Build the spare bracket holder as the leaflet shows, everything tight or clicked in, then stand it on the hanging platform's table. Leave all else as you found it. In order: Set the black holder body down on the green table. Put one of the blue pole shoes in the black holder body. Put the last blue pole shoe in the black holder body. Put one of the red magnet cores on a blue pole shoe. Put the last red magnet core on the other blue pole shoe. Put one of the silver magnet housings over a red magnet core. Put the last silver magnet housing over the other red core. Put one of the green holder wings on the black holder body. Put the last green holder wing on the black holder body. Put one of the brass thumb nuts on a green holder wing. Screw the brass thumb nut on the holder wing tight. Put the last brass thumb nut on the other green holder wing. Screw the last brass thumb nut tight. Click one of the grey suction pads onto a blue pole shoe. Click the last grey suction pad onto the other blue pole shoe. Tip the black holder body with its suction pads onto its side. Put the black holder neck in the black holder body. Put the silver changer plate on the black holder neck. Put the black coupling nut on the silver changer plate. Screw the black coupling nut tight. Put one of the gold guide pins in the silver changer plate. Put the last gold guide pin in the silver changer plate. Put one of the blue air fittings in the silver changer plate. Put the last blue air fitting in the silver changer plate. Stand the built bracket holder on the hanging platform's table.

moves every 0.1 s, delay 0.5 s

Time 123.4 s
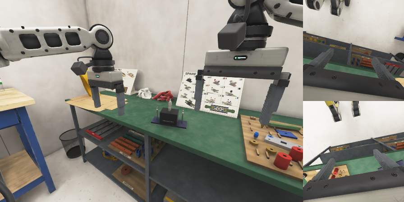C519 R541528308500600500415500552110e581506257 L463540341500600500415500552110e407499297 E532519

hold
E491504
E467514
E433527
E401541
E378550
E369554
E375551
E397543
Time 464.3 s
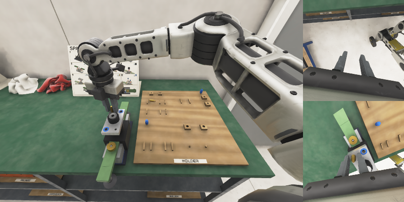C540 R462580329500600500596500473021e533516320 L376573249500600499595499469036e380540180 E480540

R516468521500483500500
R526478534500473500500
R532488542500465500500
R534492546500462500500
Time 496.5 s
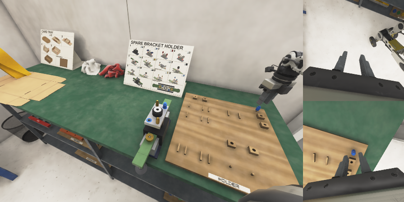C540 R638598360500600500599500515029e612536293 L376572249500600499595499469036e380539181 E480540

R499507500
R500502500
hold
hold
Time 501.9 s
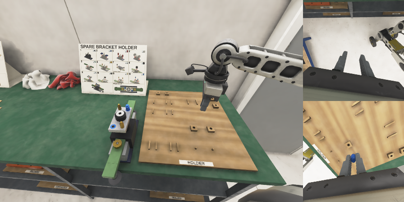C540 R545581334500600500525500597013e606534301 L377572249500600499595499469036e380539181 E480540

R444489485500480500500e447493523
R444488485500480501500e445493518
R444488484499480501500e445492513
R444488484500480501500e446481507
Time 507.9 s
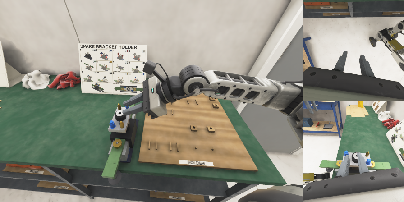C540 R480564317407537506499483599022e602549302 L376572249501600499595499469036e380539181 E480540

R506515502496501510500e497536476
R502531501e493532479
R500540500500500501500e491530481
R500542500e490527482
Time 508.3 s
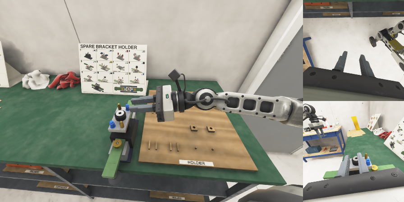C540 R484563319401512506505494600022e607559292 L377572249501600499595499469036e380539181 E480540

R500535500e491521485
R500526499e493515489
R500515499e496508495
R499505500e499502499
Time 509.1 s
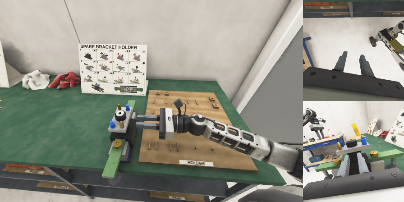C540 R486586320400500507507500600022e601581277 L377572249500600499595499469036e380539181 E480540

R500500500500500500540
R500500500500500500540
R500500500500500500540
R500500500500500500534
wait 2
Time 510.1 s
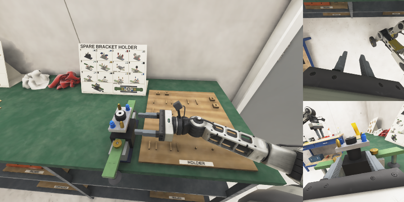C540 R486587320400500507507500600068e601581278 L377572249500600499595499469036e380539181 E480540

R474500502
R473500502
R473500501
R476500502
R481500502
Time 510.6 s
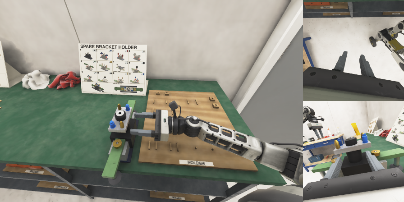C540 R479586320400500507507500600068e597583281 L377572249500600499595499469036e380539181 E480540

R489500501
R496500500
hold
hold
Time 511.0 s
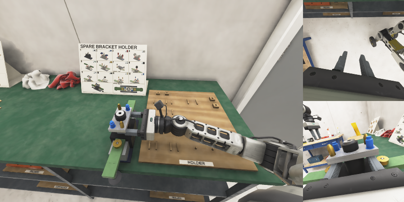C540 R466586321400500506506500600068e588585288 L377572249500600499595499469036e380539181 E480540

R500500500500500500460
R500500500500500500460
R500500500500500500460
R500500499500500500490
R500496499500500500490
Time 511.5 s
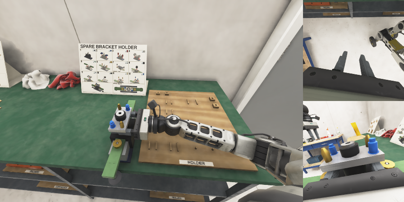C540 R464587321400500507507500600068e586585290 L377572249500600499595499469036e380539181 E480540

R500486500500500500490
R500474499
R498461498
R492453492501498503500
R481455482502492502500
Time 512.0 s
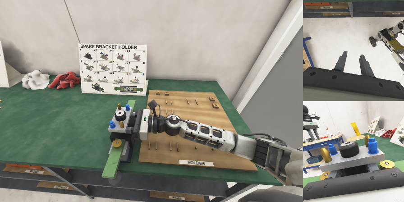C540 R464587321400500507507500600053e586585290 L377572249500600499595499469036e380539181 E480540

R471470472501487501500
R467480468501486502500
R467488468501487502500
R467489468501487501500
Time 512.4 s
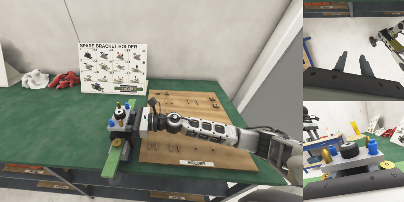C540 R464580320400502507507501600054e588575298 L377572249500600499595499469036e380539180 E480540

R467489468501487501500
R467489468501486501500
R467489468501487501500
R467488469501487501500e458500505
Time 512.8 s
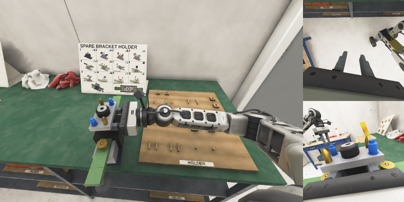C540 R451573308401501488488501599054e576575306 L377572249500600499595499469036e380539180 E480540

R467488468501487501500e456499502
R467488468500487501500e455497500
R467487468500487501500e454495497
R468488468500487501500e454493494
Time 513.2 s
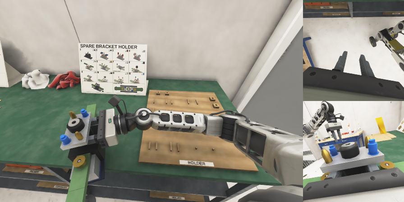C540 R435574293406501465465501594053e558578308 L377572249500600499595499469036e380539180 E480540

R470487470500489501500e457491493
R476486475500491501500e464491493
R484486483500494501500e475491495
R493486492500497501500e488493499
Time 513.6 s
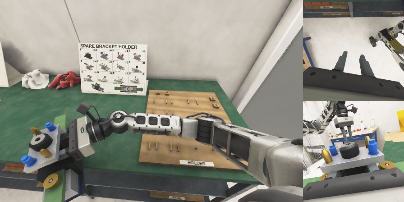C540 R422574280415501448448501585053e538580306 L377572249501600499595499469036e380539180 E480540

Re497494503
hold
hold
hold
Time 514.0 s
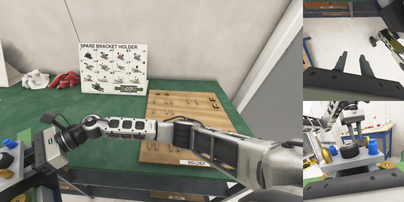C540 R410575268425501433433501575053e523578301 L377572249501600499595499469036e380539180 E480540

hold
R501485499
R501483498
R501482498
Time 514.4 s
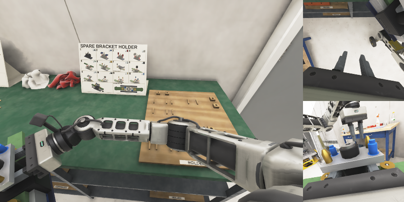C540 R409575268426501433433501574053e522577301 L377572249501600499595499469036e380539180 E480540

R501482498
hold
hold
hold
B497500495
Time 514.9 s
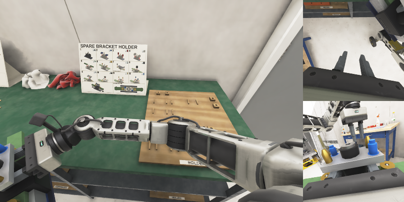C540 R409573267426501433433500574053e522577301 L377572249501600499595499469036e380539180 E480540

B490500481
R502486499 B481501464
L503498499 B476501455
R503486499 B477501458
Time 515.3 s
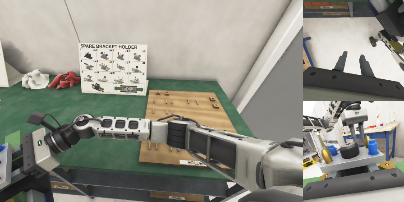C540 R409573267426501433433500574053e522577302 L377572249501600499595499469036e380539180 E480540

B484500471
hold
R499486498 L500499499 B500500499
B501500500
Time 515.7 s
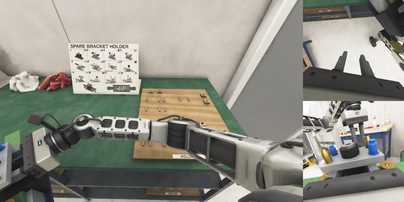C540 R409573268426501433433501574053e520577303 L377572249501600499595499469036e380539180 E480540

B499500498
B498500496
B497500495
B497500494
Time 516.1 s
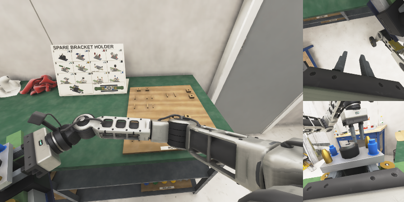C540 R409573267426502433433501574053e523577302 L377572249501600499595499469036e380539180 E480540

B496500493
B496500492
B495500491
B495500491
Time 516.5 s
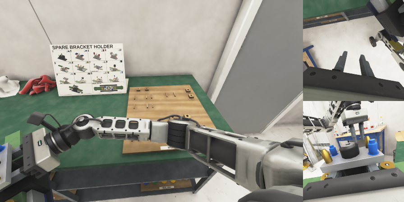C540 R409573267426501433433501574053e522577302 L377572249501600499595499469036e380539180 E480540

B495500490
B494500489
B493500488
B493500487
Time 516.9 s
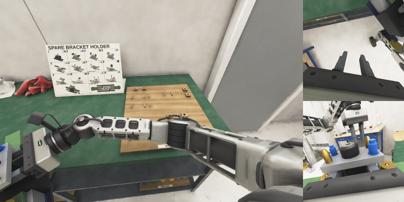C540 R409573267426501433433500574053e522577302 L377572249501600499595499469036e380539180 E480540

R501486499 B493500487
B493500486
B492501485
B492501485
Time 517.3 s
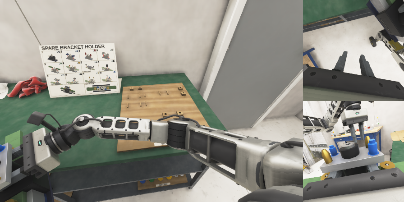C540 R409573267426501433433500574053e522577302 L377572249501600499595499469036e380539180 E480540

B492500485
B492500484
B491500483
B491500483
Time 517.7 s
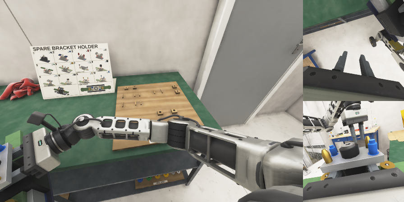C540 R409573267426501433433500574053e522577302 L377572249501600499595499469036e380539180 E480540

B491500483
B491500483
B490500482
B490500482
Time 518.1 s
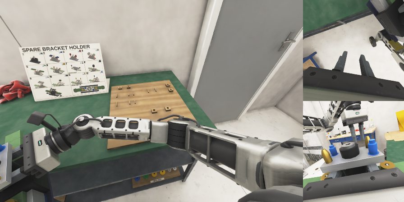C540 R409573267426501433433500574053e522577302 L377572249501600499595499469036e380539180 E480540

B491500482
B491500483
B491500483
B490500483
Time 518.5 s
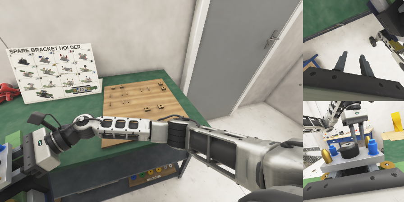C540 R409573267426501433433500574053e522577302 L377572249501600499595499469036e380539180 E480540

B490501482
B491501483
B492500483
B492500484
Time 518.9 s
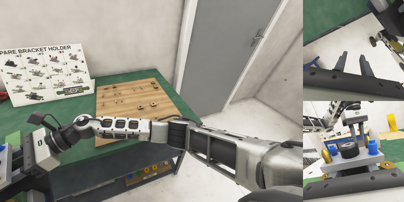C540 R409573267426501433433500574053e522577302 L377572249501600499595499469036e380539180 E480540

B491500484
B491500485
B492500485
B493500485
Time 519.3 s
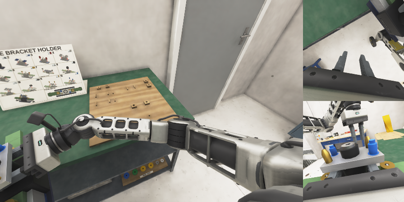C540 R409573267426501433433500574053e523577302 L377572249501600499595499469036e380539180 E480540

B493500486
B493500487
B493500488
B494500489
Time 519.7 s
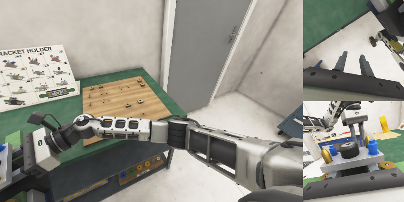C540 R409573267426501433433500574053e522577302 L377572249501600499595499469036e380539180 E480540

B494500489
B495500490
B495500491
B496500492
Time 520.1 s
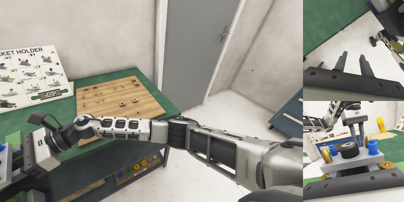C540 R409573267426501433433500574053e522577302 L377572249501600499595499469036e380539180 E480540

B496500493
B497500494
B497500495
B498500495
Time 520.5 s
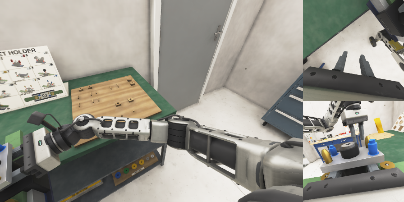C540 R409573267426501433433500574053e522577302 L377572249501600499595499469036e380539180 E480540

B498500496
hold
hold
B498500496
